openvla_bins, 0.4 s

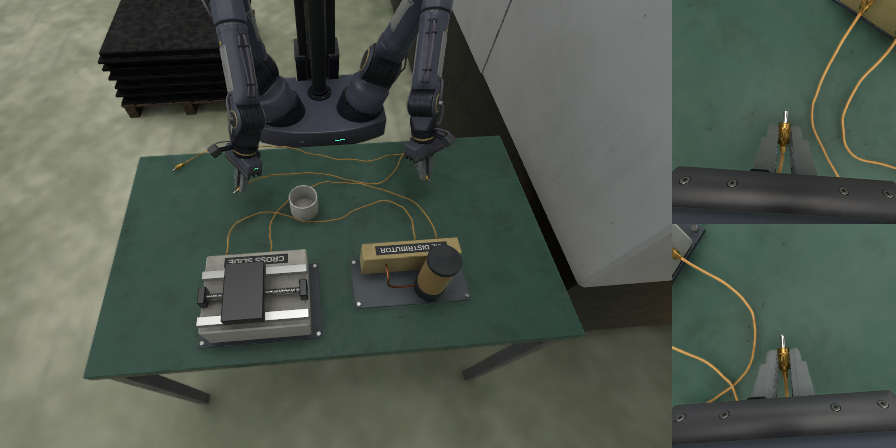R -277 -110 1052, -26 68 68, -67 -64 38, 12. L 267 -148 1079, 19 73 66, -84 46 -28, 12. Base. Camera 1785, 0 -52 -86

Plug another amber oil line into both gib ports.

137 163 109 128 97 78 0 85 166 107 129 144 155 0 128 128 128
